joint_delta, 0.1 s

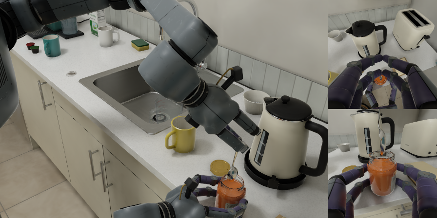R joints 4 31 -22 98 -109 17 -132, 710 -65 45, 81 55 -23, 56 -83 0, 63, tips 22 -41 176, 22 41 176, -22 41 176, -22 -41 175. L joints 107 8 -99 76 -117 90 3, 728 -64 247, 64 30 -71, 42 -91 0, 0, tips 22 9 176, 22 -8 176, -22 -9 175, -22 9 175. Torso joints 698. Camera 605 -676 691, -8 84 -53, 100 9 0

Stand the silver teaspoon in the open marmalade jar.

R500500500499501500500485t500518496i500473493m500473493r500525494 L480499485506485485518500t500498499i500504498m500504498r500496498
